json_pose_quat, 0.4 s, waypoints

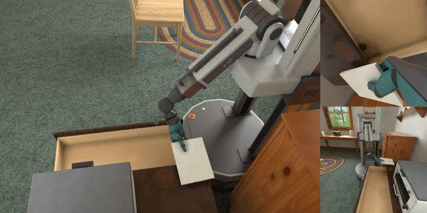R 384 299 681, -36 93 -1, 0 -2 -100, 6, tips 16 38 122, 21 60 122, 4 59 122, -12 59 119, -27 57 107. Camera 600 839 1769, -10 -59 -80, -99 15 2
{"arm": {"position": [0.384, 0.299, 0.681], "rotation": [0.690, -0.701, -0.127, 0.130], "gripper": 0.006, "thumb": [0.016, 0.038, 0.122], "index": [0.021, 0.060, 0.122], "middle": [0.004, 0.059, 0.122], "ring": [-0.012, 0.059, 0.119], "little": [-0.027, 0.057, 0.107]}}

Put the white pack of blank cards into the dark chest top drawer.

{"arm": {"position": [0.422, 0.230, 0.688], "rotation": [0.668, -0.713, -0.159, 0.146], "gripper": 0.000, "thumb": [0.018, 0.066, 0.107], "index": [0.021, 0.044, 0.117], "middle": [0.004, 0.050, 0.118], "ring": [-0.012, 0.057, 0.118], "little": [-0.027, 0.056, 0.108]}}
